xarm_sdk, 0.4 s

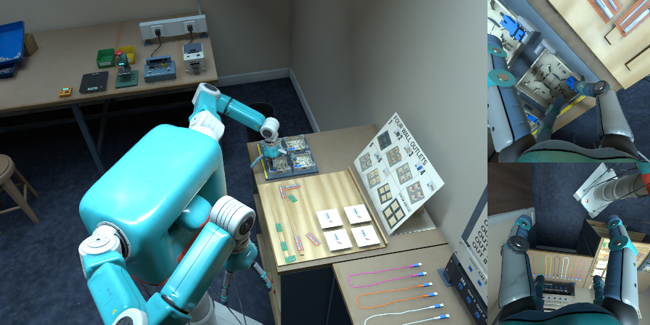R 381 -172 1314, 0 0 -100, 0 100 0, 126, tips 0 -73 123, 72 0 123, 0 72 123, -72 0 123. L 97 603 872, 5 3 -100, 59 -81 1, 23, tips 0 19 123, 98 0 106, 0 -18 123, -98 0 107. Base. Camera 682 -598 2170, -38 62 -69, 88 47 -7
right.set_servo_cartesian([381.3, -172.0, 1314.4, -179.9, -0.2, -180.0])
right.set_gripper_position(850)
right.move_thumb(0.0, -72.6, 123.2)
right.move_index(72.4, 0.0, 123.3)
right.move_middle(0.0, 72.4, 123.3)
right.move_ring(-72.4, 0.0, 123.3)
left.set_servo_cartesian([96.6, 602.9, 871.8, 179.5, -3.2, 36.3])
left.set_gripper_position(158)
left.move_thumb(0.0, 18.5, 123.2)
left.move_index(98.4, 0.0, 106.2)
left.move_middle(0.0, -18.3, 123.4)
left.move_ring(-97.7, 0.0, 106.7)
base.move(0.0, 0.0, 0.0)

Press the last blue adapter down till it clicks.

right.set_servo_cartesian([381.4, -172.2, 1314.3, -179.9, -0.2, -180.0])
left.set_servo_cartesian([91.5, 607.0, 862.2, 179.7, -0.5, 36.3])
left.set_gripper_position(156)
left.move_thumb(0.0, 18.9, 123.3)
left.move_index(98.6, 0.0, 106.1)
left.move_middle(0.0, -18.5, 123.4)
left.move_ring(-97.2, 0.0, 107.1)
base.move(0.0, 0.1, 0.0)
